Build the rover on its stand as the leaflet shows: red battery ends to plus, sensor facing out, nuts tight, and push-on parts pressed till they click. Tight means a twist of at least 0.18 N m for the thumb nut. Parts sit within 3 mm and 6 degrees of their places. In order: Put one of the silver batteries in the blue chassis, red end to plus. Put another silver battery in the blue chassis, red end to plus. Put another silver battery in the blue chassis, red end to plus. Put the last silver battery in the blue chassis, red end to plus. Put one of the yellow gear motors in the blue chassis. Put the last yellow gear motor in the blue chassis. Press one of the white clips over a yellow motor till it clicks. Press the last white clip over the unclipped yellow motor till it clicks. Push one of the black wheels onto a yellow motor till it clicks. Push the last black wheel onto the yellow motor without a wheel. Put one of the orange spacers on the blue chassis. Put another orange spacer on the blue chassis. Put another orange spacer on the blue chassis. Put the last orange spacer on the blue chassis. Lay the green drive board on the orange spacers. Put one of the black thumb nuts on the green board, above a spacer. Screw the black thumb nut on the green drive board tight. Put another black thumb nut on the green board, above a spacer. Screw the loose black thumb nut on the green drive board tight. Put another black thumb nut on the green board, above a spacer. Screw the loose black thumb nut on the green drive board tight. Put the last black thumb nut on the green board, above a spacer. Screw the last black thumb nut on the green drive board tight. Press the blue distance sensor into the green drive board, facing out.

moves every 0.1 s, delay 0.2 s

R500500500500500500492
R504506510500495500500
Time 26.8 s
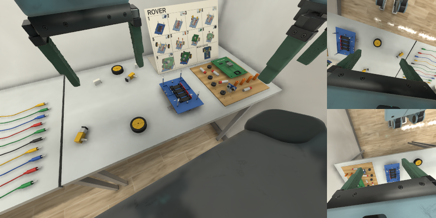C554 R561535297500600500411500454110e633502279 L477537297500600501411500454110e418502252

R510516524500488500490
R514524538500482500500
R517529548500478500489
R518531551500476500500
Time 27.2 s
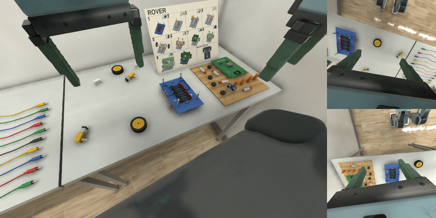C554 R564539304500600500417500444092e634507282 L477537297500600501411500454110e418502252

R519531552501475500489
R521532550501474499500
R524534548501473499488
R529535545501472499500
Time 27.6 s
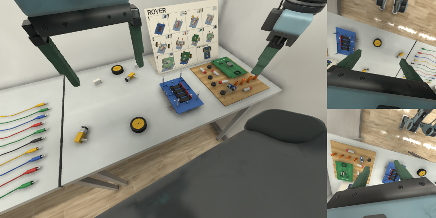C554 R572552326499600499443499418070e635520288 L477537297500600501411500454110e418502252

R534536541501471500487
R538538535501470500500
R541538529501470499486
R543538525501469499500
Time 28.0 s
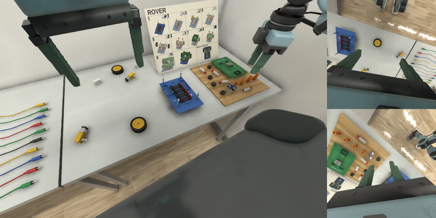C554 R585568345499600499482499402045e636529290 L477537297500600501411500454110e418502252

R544538522500468499497
R536536518500474499500
R524531514501484499500e501508497
R513524509501492499500
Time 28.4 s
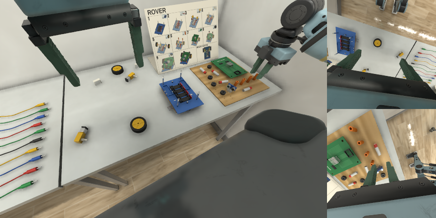C554 R603585355499600499527499404028e637545288 L477537297500600501411500454110e418502252

R505516505
R501511502
R500508500
R499506500
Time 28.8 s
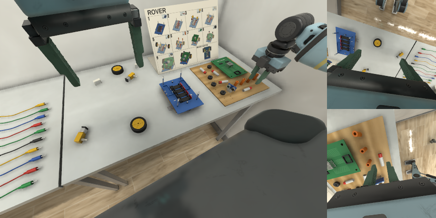C554 R608594358500600499537499407028e638547287 L477537297500600501411500454110e418502252

R499504500
hold
hold
R500501500
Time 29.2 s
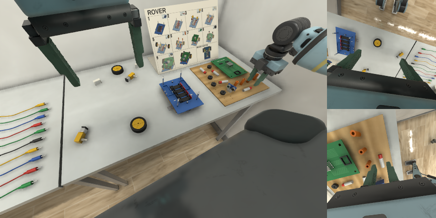C554 R608596358500600500537500407028e638547287 L477537297500600501411500454110e418502252

R500507500
R499513500501499501500
R499516500
R499516500
R499514500
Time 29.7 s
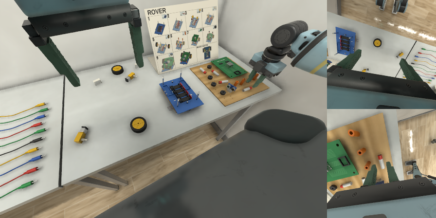C554 R608599358500600500537500407028e638549287 L477537297500600501411500454110e418502252

R500512500
R500510500
R500508500
R500505500
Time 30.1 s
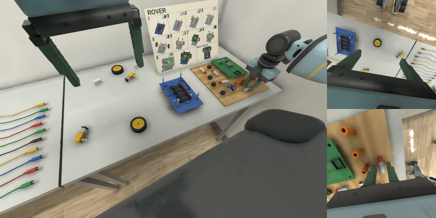C554 R608606358500600501538501407028e637551286 L477537297500600501411500454110e418502252

hold
hold
hold
R500500500500500500472
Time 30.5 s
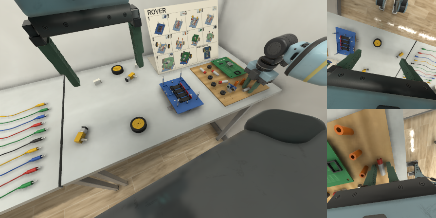C554 R608608358499600501537501407028e637552286 L477537297500600501411500454110e418502252

hold
hold
hold
hold
hold
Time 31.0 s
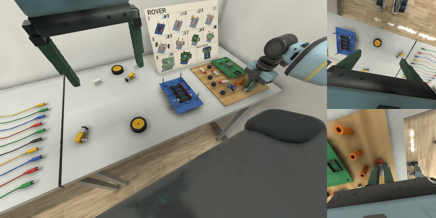C554 R608608358499600501537501407013e637552286 L477537297500600501411500454110e418502252

R500494500
R499483500
R492473498
R480468495
R465471490
